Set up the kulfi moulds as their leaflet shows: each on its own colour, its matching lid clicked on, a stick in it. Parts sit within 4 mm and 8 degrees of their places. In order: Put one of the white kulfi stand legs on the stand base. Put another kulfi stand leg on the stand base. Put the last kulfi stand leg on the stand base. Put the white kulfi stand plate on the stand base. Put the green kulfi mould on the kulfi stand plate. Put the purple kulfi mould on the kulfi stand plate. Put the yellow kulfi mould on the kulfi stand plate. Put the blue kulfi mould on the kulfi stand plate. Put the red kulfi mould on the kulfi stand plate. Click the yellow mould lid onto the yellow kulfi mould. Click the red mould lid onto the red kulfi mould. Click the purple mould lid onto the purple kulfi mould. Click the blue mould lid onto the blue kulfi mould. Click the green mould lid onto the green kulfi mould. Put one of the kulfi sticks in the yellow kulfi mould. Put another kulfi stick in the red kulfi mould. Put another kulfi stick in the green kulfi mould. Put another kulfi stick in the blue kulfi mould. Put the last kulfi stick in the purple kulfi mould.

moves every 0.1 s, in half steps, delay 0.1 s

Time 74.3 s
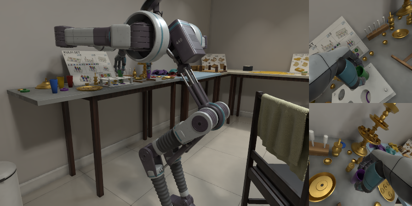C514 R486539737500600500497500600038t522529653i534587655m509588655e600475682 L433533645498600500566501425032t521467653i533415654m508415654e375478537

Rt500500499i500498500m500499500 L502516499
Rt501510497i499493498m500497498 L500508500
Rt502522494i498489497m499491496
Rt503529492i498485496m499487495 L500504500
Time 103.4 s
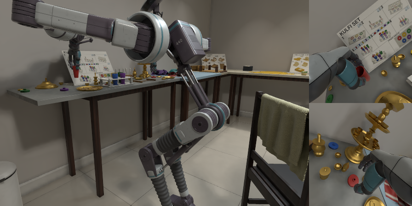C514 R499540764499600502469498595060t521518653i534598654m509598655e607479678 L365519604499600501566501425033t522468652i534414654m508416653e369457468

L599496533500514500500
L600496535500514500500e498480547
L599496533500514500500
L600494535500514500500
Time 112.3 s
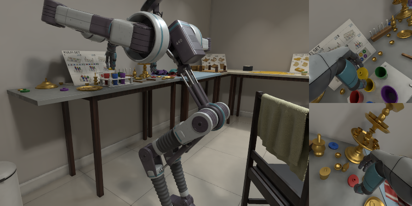C514 R498540764499600502469498595060t521518653i534598654m509598655e607479678 L418522637500600502563502422046t521477653i534411654m509410654e373448518

L524488467498468501500e514476522
L515492478497480502500
L506498491
hold
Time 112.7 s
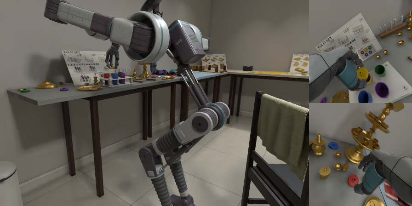C514 R499540764499600502469498595060t521518653i534598654m509598655e607479678 L422520631498600501576502435046t521477653i534411654m509410654e375445521

hold
hold
hold
L503502501
hold
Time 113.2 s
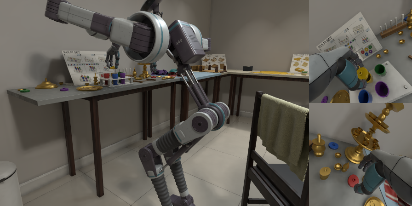C514 R499540764499600502469498595060t521518653i534598654m509598655e607479678 L422520631498600500576502435046t521477653i534411654m509410654e375445521

hold
hold
R500520500 L500516500
R499542498 L500532500499498498500
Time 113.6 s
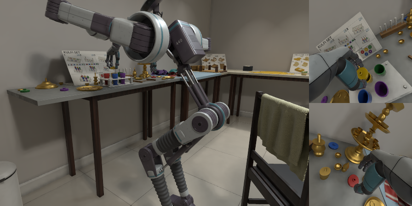C514 R498540764499600502469498595060t521518653i534598654m509598655e607479678 L422521632498600500576502435046t521477653i534411654m509410654e375445522

R497556499 L498538501
R497554502t500503500i500499500m500498500 L498528501
R500544500t500506500i500495500m500495500 L500522500e497510502
R502532499t500510500i500492500m500491500 L502516499e498502501
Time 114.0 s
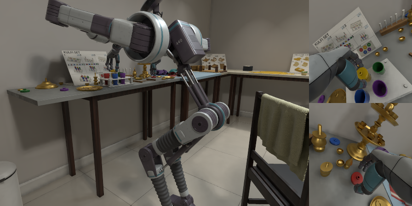C514 R498551764499600501469498595058t521519653i534598654m509597655e606480679 L422528632499600500577500436046t521477653i534411654m509410654e374449523

R502516499t500510500i500489500m500494500 L500516500
Rt501504500i500499500m500499500 L500516500
R501510502t501505499i500500499m500500499 L498512501
Rt501506499i499499499m500498499
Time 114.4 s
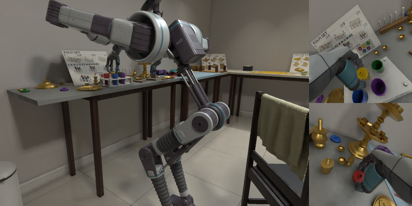C514 R498553763499600501469499595048t521523653i534591655m509591655e605480679 L422530631499600500577501436046t521477653i534411654m509410654e374450524

R501506502
R499502503
R499498503
R501492502
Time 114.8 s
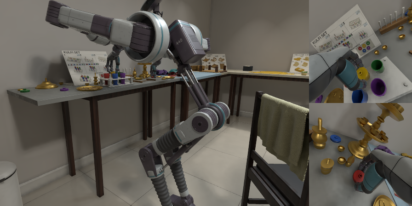C514 R498553764499600501469499595046t521524653i533592654m509590654e605480679 L422530632499600500577501436046t521477653i534411654m509410654e374450524

R500484500t500505500i500497500 L500504500
R500476500
R498474501
R500474500
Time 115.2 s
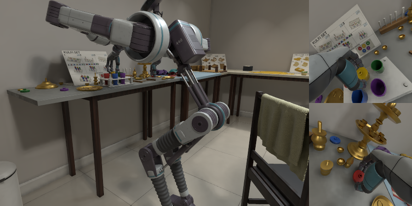C514 R498549764499600502469498595046t521525653i534592654m509590654e606480679 L422531632499600500577501436046t521477653i534411654m509410654e374450524

R500484500
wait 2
R498500501 Lt500493499i499503500m500503499
Lt501484497i499508499m500507498
Lt502473494i498513498m500512497
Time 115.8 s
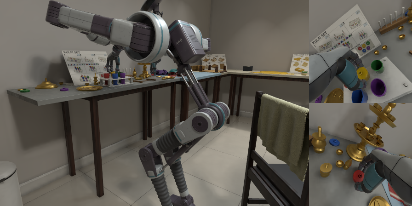C514 R498546764499600502469498595046t521525654i534592654m509590654e606480679 L422531632499600500577501436045t521476653i534411654m509410654e374450524

Lt502471493i498514497m500514496
L500504500t502470493i498515497m499515496
L500506500
L500508500t503471493i498515497
L499512498m500514496
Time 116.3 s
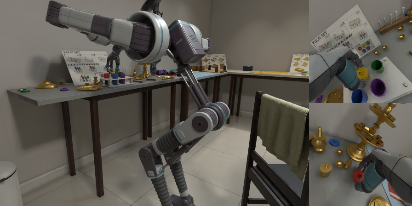C514 R498546764499600502469498595046t521525654i534592654m509590654e606480679 L422531632499600500577501436043t521475653i534412654m508412654e374450524

L499514498
L499518498
L500522500
L500524500
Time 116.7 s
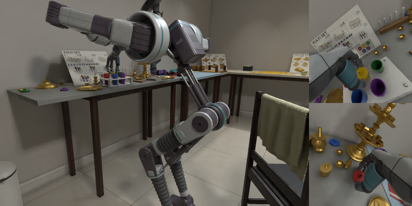C514 R498546763499600502469498595046t521525654i534592654m509590654e606480679 L422531632499600501577501436043t521475653i534412655m508412654e374451524

L499524498
L499524498
L499522498
L499512498
L499504498
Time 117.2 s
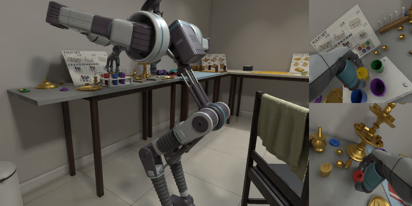C514 R498546763499600502469498595046t521525654i534592654m509590654e606480679 L422531632499600501577501436043t521475653i534412655m508412654e374451524

L500502500e502492499
Re503498501
hold
hold
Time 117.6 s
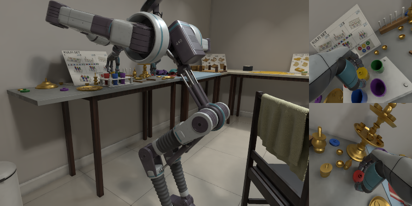C514 R498546764499600502469498595046t521525654i534592654m509590654e606479679 L422531632499600500577501436043t521475653i534412655m508412654e374450524

R498472497 L499502498t502478496i498512498m500511497
R491440489 L500500500t501493499i499504499m500504499
R478422467t499505499 Lt500501500i500499500m500499500
R464426442500498500500 L499500498
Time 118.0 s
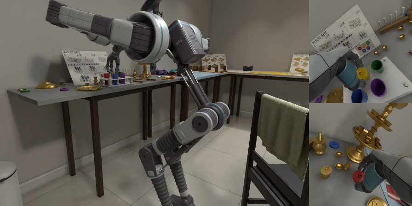C514 R497538762499600502469498595046t521525654i534592654m509590654e607479678 L422531632499600500577501436044t521476653i534412655m508411655e374450524

R452440424 Li500499500m500499500
R444460412e489486505 Lt500500499i500499500m500499500
R439480404497496499500e484486505 Lt500502500i500497500m500497500
R439490401497494499500e479486509 L501496502t500506500i500492500m500493500
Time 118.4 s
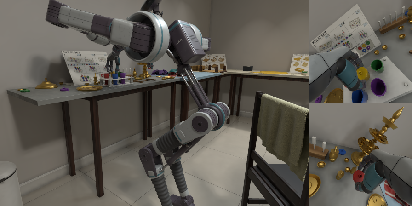C514 R487527746498600503468497595046t520525653i534591654m509590654e605476679 L422531631499600500577501436048t521478653i534409655m508409655e374449524

R441498400497494499500e475490509 L500476500i499493500m501493500
R439494401e468486514 L496454498t501501501i499498500m501498500
R439496401499494498500e461484516 L475460476500502500500t501501500i500498500m501498500
R438494402499494498500e457484519 L451482451i500499500
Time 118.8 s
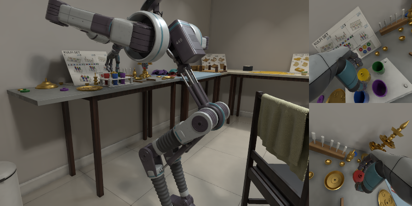C514 R475526726498600502465498594046t520525653i534591654m509590654e599474682 L421525631499600500577501436058t521482653i533403655m509403655e374446520

R438496402499494498500e450480519 L430504431502502499500
R437496400497494499500e446478519 L422516422502502499500
R439496401497494499500e443476519 L418520420500502500500
R440496403497494499500e436474519 L422518422500504500500
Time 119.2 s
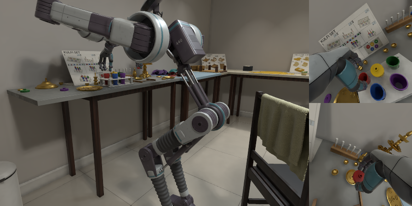C514 R462525705499600502460498592046t520525653i534591654m509590654e589470686 L407526617499600501575501434060t521482653i534402655m509402655e369450497

R440494403500494500500 L422518422
R440494403499494498500t501504500 L421520420500504500500
R439496401499494498500e416474515 L419520421e505528384
R439496401497494499500e411470511 L419520421500504500500e512524384
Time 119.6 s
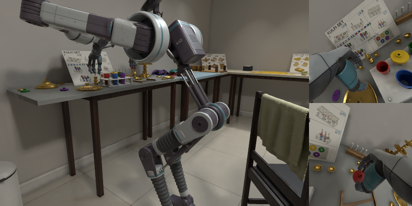C514 R450524685499600501457498590046t520525653i534591654m509590654e573465689 L390530601499600501574501432060t521483653i534402655m509402655e369457472

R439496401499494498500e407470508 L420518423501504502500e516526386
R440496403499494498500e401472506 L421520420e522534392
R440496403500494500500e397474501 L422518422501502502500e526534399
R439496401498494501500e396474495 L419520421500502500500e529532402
